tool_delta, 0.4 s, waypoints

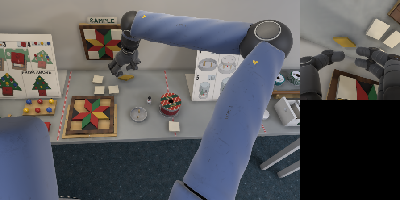R -77 777 755, -15 96 24, -86 -1 -50, 23, tips 0 -24 159, 15 22 160, -15 23 160. Base. Camera 859, 6 80 59, 100 -7 0

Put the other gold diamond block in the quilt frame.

R479472506502499505500t500500500i500500500m500500500 B500500500
